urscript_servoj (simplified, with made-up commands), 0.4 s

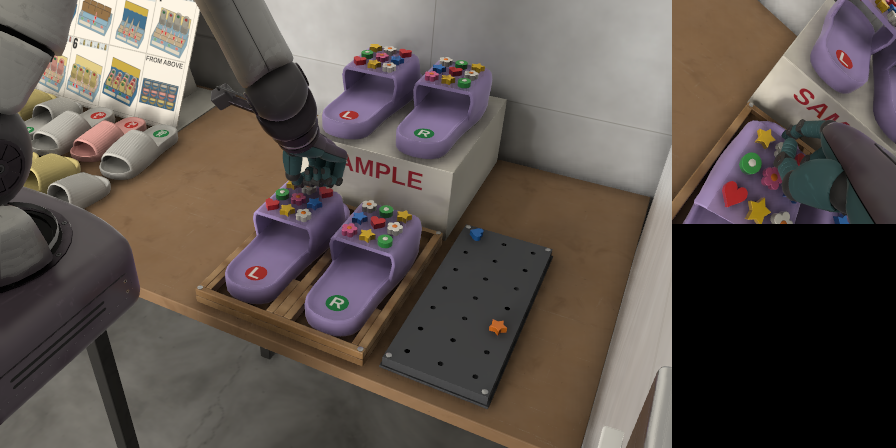R joints 4 43 -13 116 -62 -16 53, 495 -80 74, -14 0 -99, 99 0 -14, 0, tips 33 78 94, 29 110 122, 6 40 64, -10 38 58, -22 38 54. Torso joints 747. Base. Camera -233 -516 656, 71 37 -59, 46 -89 0
servoj([0.0718, 0.7579, -0.2266, 2.0295, -1.0740, -0.2857, 0.9229])
rq_move(255)
set_thumb([0.033, 0.078, 0.094])
set_index([0.029, 0.110, 0.122])
set_middle([0.006, 0.040, 0.064])
set_ring([-0.010, 0.038, 0.058])
set_little([-0.022, 0.038, 0.054])
set_torso([0.747])
set_base([0.000, 0.000, 0.0000])

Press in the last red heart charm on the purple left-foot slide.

servoj([0.0584, 0.7550, -0.2466, 2.0489, -1.0461, -0.3035, 0.8972])
set_thumb([0.032, 0.078, 0.094])
set_index([0.028, 0.109, 0.122])
set_middle([0.006, 0.039, 0.064])
set_little([-0.022, 0.038, 0.055])
set_base([0.000, 0.000, 0.0003])
